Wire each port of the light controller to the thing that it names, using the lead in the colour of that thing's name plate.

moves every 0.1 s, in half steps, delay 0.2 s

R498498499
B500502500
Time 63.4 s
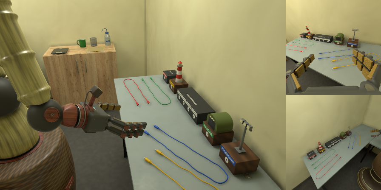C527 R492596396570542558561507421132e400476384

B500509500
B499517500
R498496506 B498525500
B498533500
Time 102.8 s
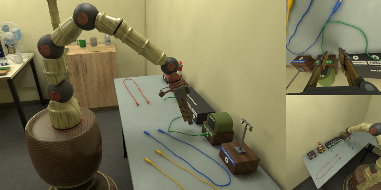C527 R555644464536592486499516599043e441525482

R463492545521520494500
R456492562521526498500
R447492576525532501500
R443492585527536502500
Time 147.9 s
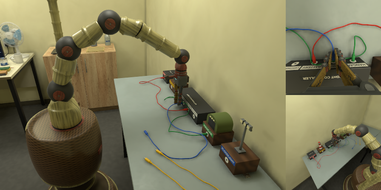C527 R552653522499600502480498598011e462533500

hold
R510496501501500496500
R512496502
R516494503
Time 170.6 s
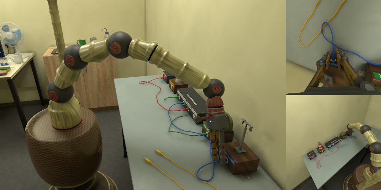C527 R578654407509590458482543589026e477550463

hold
R491486503
R481476509502498501500
R469462513502488501500
R460456515504476499518
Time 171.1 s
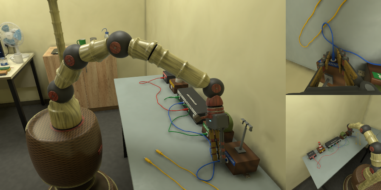C527 R577653408509590458482543589026e477549463

R456460514505464497500
R455472509507456496500
R458482506506454495500
R461484505504456493500
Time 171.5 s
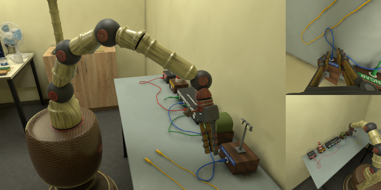C527 R569645411519591464464540584026e465538464

R463488505502460492500
R463490503500462494500
R465492504497462497500
R465492506494462500500
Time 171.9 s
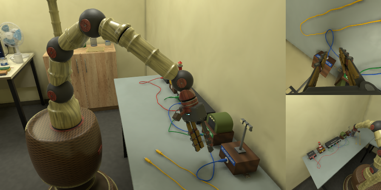C527 R561642412534591475441541570044e452528464

R460492507489460503500
R458494508486458506500
R453494509480454511500
R451494508478452512500
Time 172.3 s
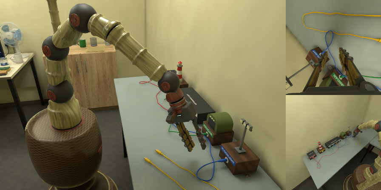C527 R553641413541589480424545546044e443524464

R451496510479450514500
R451498510478450516500
R453500509481450519500
R456500507486452525500
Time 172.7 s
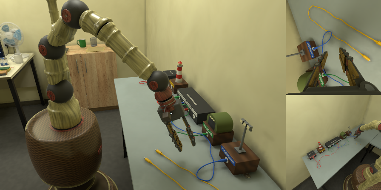C527 R542640415540590481409542508044e436520466

R458500506493454529500
R461500505496454532500
R465502504500454534500
R465506506504454535500
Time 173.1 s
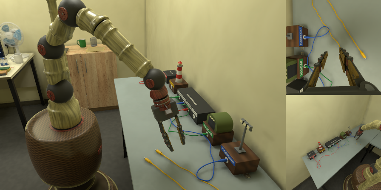C527 R534641416531594485407526475044e433518467

R466512508507456531500
R468518509508458528500
R472524510506466521500
R476530509504478514500
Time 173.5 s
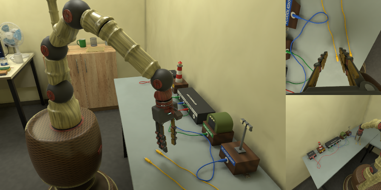C527 R526643418508600496420505441044e438520463

R483528509502488507500
R489520507
R494510505
R497504503
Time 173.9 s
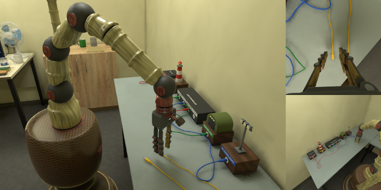C527 R522649419500600500429500429044e442523461

hold
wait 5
R499496504
hold
hold
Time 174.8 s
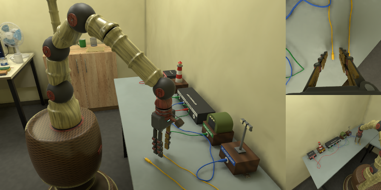C527 R521651420500600500429500429044e443523461

hold
R498498499
hold
hold
hold
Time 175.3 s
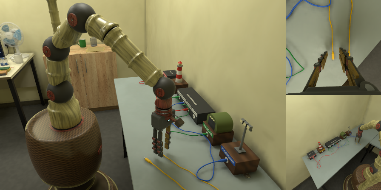C527 R521651420500600500429500429044e443523461

R496504507500500500482
R493514510
R491522510
R494522506
R497518503
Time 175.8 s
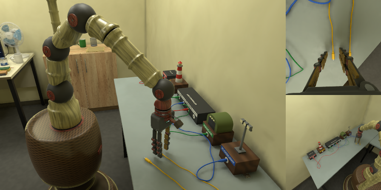C527 R520654421500600500429500429044e443523461

R498512501
hold
hold
hold
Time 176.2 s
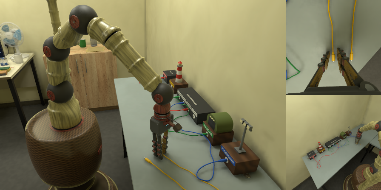C527 R520658422500600500429500429026e444525461

R499498502
R499500502
R499500502501500498474
hold
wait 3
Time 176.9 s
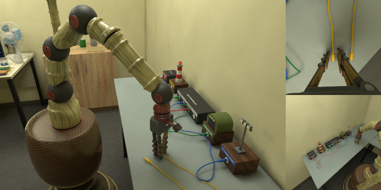C527 R520658422500600500429500429026e444525460

R498498501
hold
hold
hold
